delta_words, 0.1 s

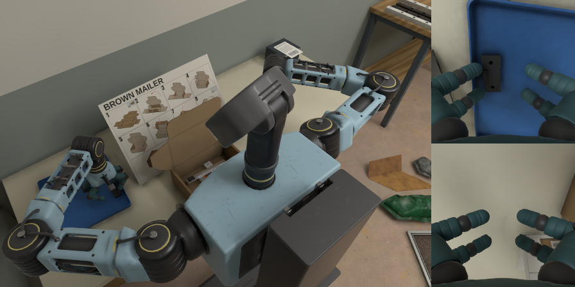R 166 812 811, 0 100 0, -79 0 -61, 29, tips 19 -22 109, 19 23 109, -19 23 109, -19 -23 109. L -368 901 580, 0 100 -1, -78 0 -62, 48, tips 19 32 116, 19 -32 116, -19 -32 116, -19 32 116. Base. Camera 1720, -1 75 66, 100 2 0

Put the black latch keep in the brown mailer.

R right 0 open 1t500499500i500500500m500500500r500500500 L right 1 down 10 away 1 close 1t500500499i500500500m500500500r500500499 B500500500
